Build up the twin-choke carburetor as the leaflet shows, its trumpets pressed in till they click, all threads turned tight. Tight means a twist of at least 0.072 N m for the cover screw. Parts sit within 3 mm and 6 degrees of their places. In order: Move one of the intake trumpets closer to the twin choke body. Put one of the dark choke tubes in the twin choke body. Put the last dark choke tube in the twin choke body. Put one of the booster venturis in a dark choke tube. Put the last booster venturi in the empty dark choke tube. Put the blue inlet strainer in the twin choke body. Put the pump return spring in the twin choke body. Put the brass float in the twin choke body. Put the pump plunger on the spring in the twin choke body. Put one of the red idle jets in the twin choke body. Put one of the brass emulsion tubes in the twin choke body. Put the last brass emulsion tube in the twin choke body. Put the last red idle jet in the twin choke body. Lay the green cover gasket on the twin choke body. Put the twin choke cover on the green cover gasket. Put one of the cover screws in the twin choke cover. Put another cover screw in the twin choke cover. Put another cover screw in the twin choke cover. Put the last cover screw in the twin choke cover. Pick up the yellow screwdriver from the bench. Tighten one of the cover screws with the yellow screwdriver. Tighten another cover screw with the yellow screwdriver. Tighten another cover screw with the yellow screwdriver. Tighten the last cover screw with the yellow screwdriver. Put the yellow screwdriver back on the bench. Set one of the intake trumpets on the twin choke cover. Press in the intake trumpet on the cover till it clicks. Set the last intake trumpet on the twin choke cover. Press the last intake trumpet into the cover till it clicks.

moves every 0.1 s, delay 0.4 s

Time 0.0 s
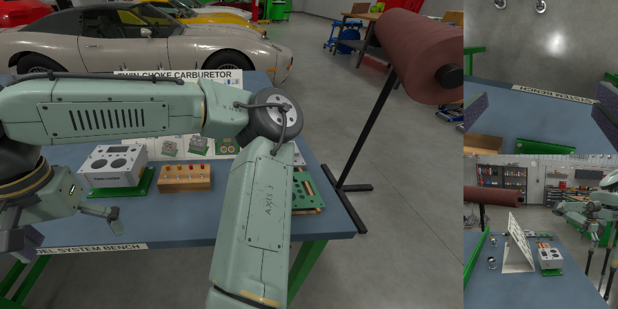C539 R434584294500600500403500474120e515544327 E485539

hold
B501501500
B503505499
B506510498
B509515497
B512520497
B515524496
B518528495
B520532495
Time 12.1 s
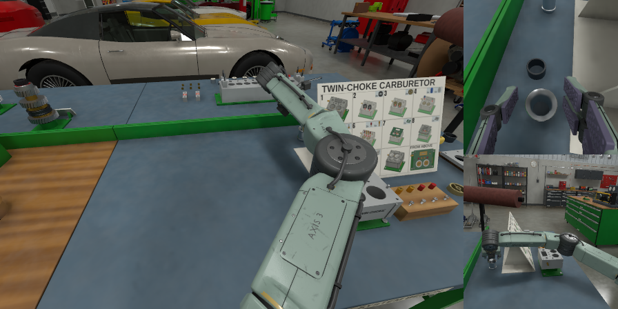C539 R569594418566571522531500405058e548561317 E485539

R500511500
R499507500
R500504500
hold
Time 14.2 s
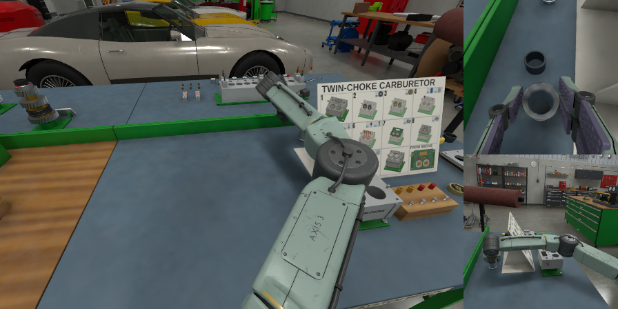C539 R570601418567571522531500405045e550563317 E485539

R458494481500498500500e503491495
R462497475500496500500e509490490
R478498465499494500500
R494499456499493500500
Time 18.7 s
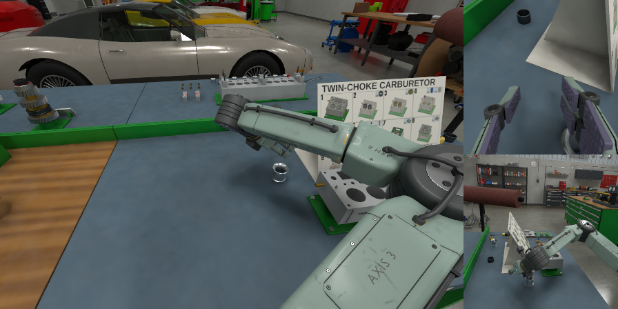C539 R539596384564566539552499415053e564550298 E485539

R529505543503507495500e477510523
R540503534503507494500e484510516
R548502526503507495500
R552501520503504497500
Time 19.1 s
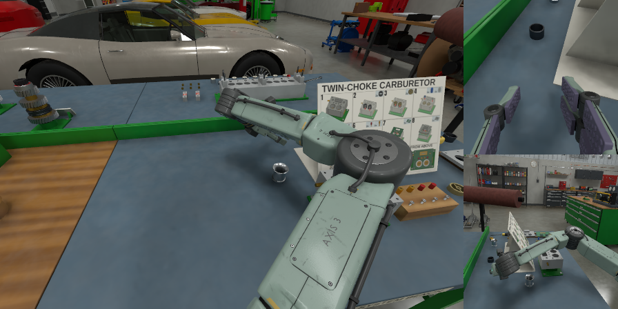C539 R543599404572561533542499409053e554554310 E485539

R551500516502501498500
R550500515501500499500
R545501514
R538502512e498505503
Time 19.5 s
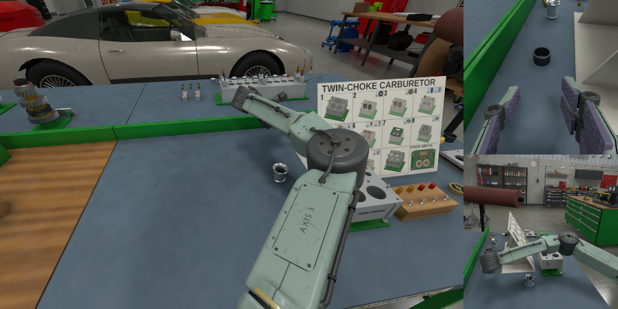C539 R563600419579555526532500405052e546560318 E485539

R529502509
R519502506
R511503503
hold
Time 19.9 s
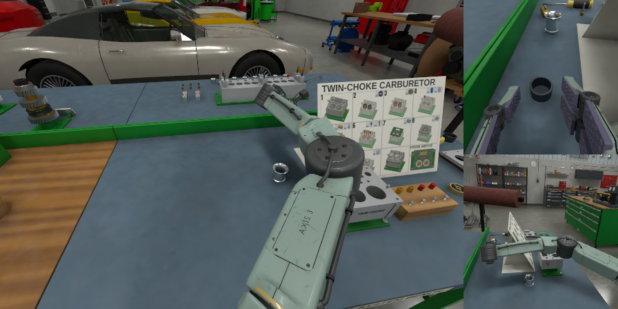C539 R581600425580555526531500405052e546563319 E485539

hold
R500500501
hold
hold
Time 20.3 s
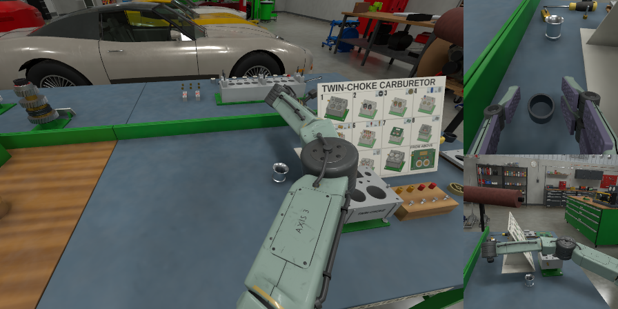C539 R587601426580554527531500405053e546565320 E485539

R500504500
R501508500
R501511500
R500512500
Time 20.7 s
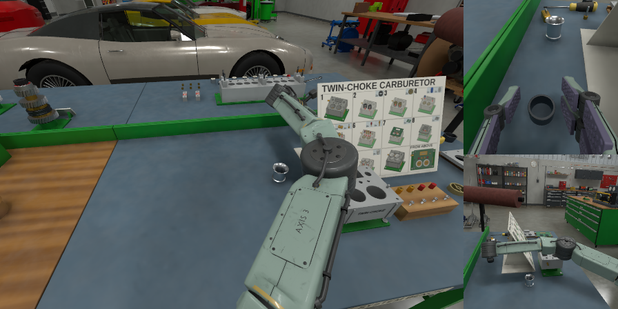C539 R587601427580554527532500405053e546565320 E485539

R500510500
R500507500
R500504500
hold
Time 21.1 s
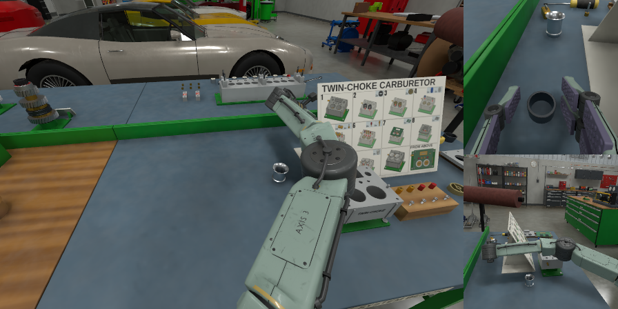C539 R587605427580554527532500405052e546567320 E485539

hold
R500500499500500500483
hold
R500500500
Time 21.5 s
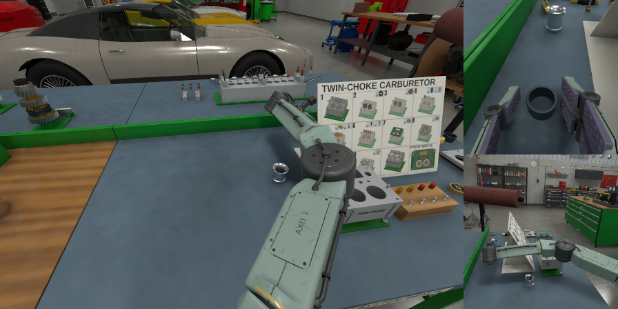C539 R587607427580554527532500405053e546568320 E485539

hold
hold
R500500500500500500494
hold
hold
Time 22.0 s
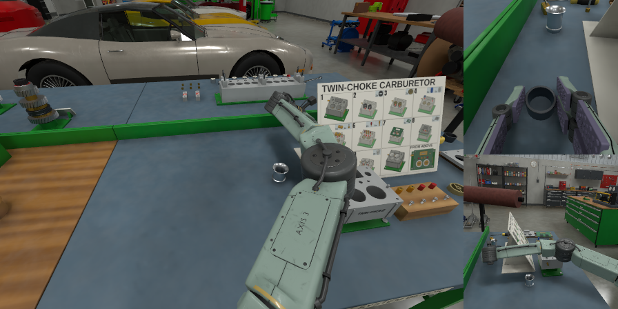C539 R587607426580554527532500405040e546568320 E485539

R495494499
R489488496
R477485492
R465486489
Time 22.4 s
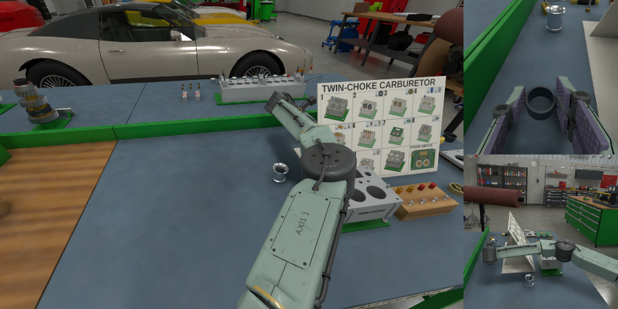C539 R587607426580554527532500405039e546568320 E485539

R456490486e499485498
R450493484e496485500
R448493483499500500500e495488500
R447493484499498500500e495491501
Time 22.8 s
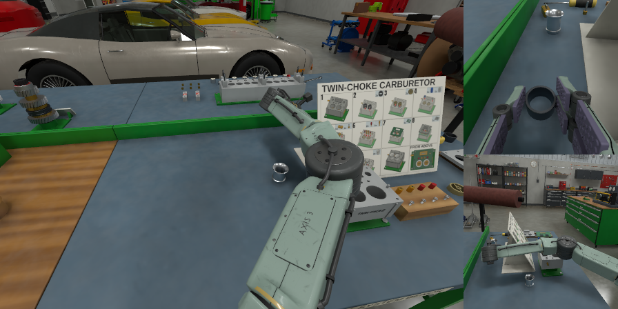C539 R578602424580554527532501405039e548564318 E485539

R447493483499494500500e498488498
R449493482500491500500e502486494
R455490475500489501500
R462488467499488501500
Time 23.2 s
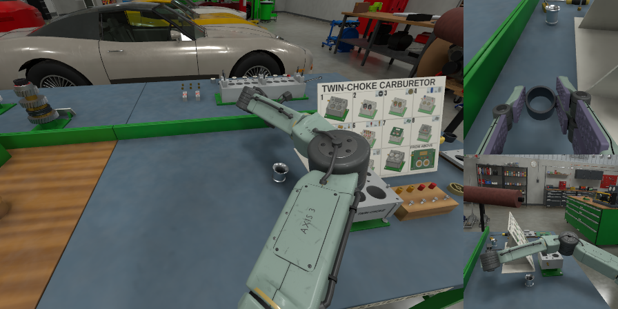C539 R556599416579554528534500406039e547558318 E485539

R477484459499488500500
R490482453499489500500
R500482451499490501500e530480457
R505481450500492500500e528481454
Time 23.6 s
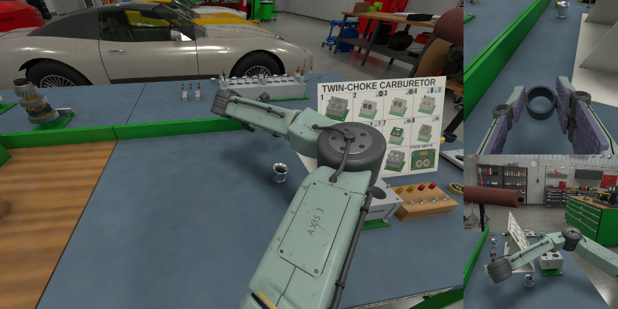C539 R539595407575554539546500411039e548554315 E485539

R508482449500496500500e524487456
R510482449499499500500e525503462
R514483450e524508463
R519484450e521503457
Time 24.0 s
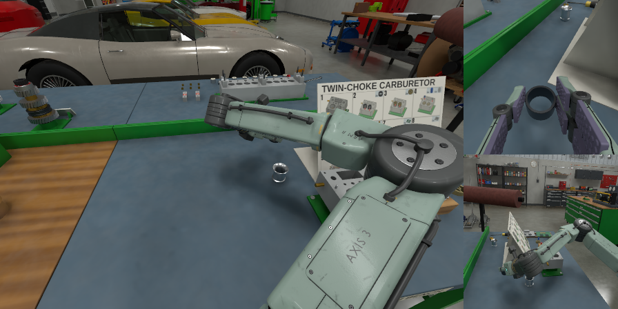C539 R535587385567554552561500421039e563544295 E485539

R524486452500504500500e517499455
R529488454500507500500e514500455
R533491456499509500500e513501454
R536492458499509500500e508497450
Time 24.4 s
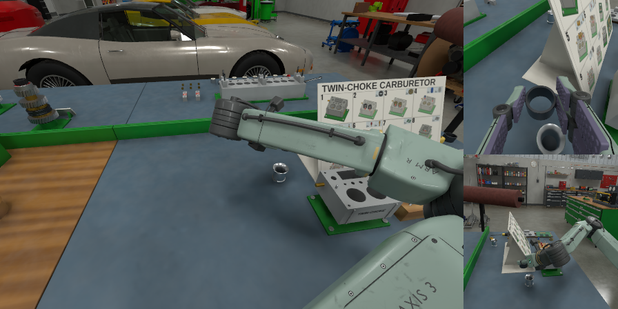C539 R541580364566554553562500422039e573545278 E485539

R540493462500509500500e506498447
R543495466500509500500e505504449
R544499472500508500500e504511456
R544502477500507500500e502512461
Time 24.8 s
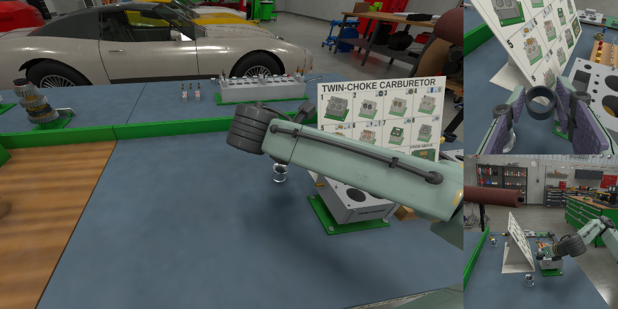C539 R554575345571554545554500416039e578544257 E485539

R539506482500505500500e503519470
R530509487500503499500e507529481
R519511492e507530491
R509510496e505522497
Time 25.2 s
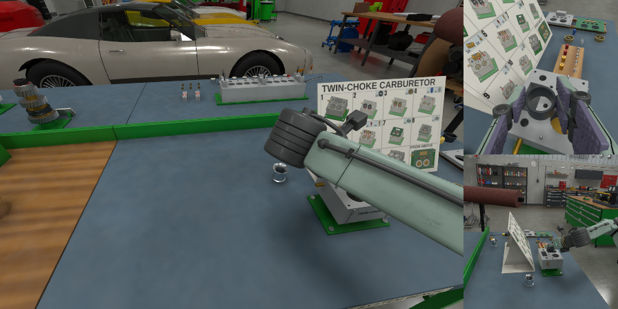C539 R573575332575554537544500410039e580548237 E485539

R503507498e502511500
Re501504501
hold
hold
